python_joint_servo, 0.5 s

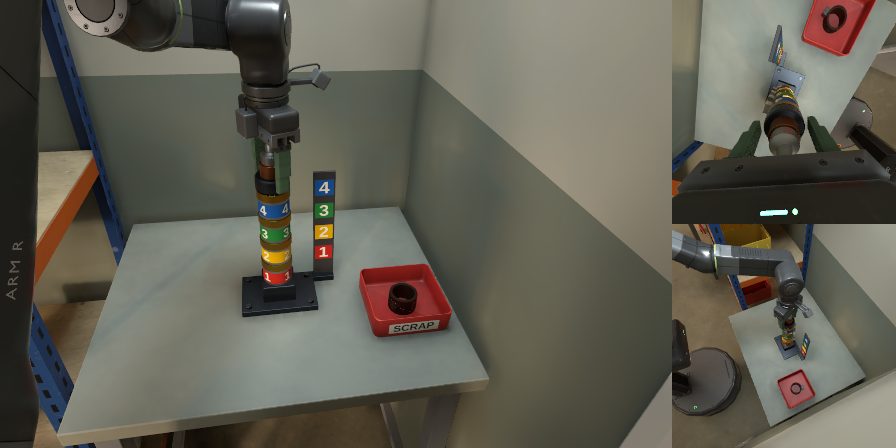R joints 12 49 55 0 77 -129, 664 -189 262, 0 0 -100, -88 -47 0, 66. Torso joints 476. Base. Camera 18 -216 605, 82 -10 -56, -11 -99 3
arm.servo_j([0.201, 0.847, 0.957, 0.002, 1.338, -2.258])
arm.gripper.move(0.066)
torso.move(0.476)
base.move(0.000, 0.000, 0.000)

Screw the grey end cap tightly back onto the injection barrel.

arm.servo_j([0.203, 0.848, 0.955, 0.003, 1.338, -2.917])
arm.gripper.move(0.026)
